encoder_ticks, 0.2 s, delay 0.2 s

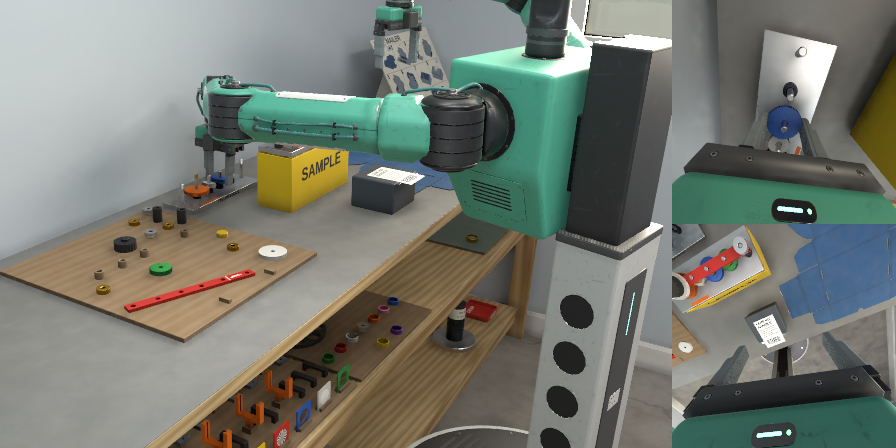R joints 120 34 -91 107 -62 98 -106, 489 -112 1184, 0 0 -100, 0 -100 0, 110. L joints 88 25 -95 62 89 -83 -38, 759 202 901, 3 2 -100, -96 -26 -3, 46. Torso joints 606. Base. Camera -630 1278 1496, 63 -68 -38, -72 -69 3
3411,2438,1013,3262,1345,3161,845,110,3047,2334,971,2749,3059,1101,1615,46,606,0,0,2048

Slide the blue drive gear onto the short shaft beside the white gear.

3411,2438,1013,3263,1345,3161,845,110,3046,2334,970,2749,3059,1102,1614,57,606,0,0,2048
